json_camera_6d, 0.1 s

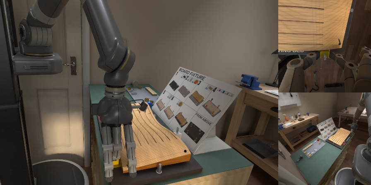R -80 178 518, -7 97 25, 32 25 -91, 25, tips 0 -26 176, 30 111 167, 0 22 178, -30 111 167. Base. Camera 407, 9 -94 -32
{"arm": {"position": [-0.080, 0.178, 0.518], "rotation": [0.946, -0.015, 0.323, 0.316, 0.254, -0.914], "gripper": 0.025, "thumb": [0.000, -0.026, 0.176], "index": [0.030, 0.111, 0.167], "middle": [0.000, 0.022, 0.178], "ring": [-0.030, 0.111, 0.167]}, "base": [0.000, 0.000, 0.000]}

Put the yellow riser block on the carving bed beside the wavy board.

{"arm": {"position": [-0.080, 0.178, 0.518], "rotation": [0.946, -0.015, 0.323, 0.316, 0.254, -0.914], "gripper": 0.029, "thumb": [0.000, -0.029, 0.176], "index": [0.030, 0.112, 0.167], "middle": [0.000, 0.025, 0.178], "ring": [-0.030, 0.112, 0.167]}, "base": [0.000, 0.000, 0.000]}
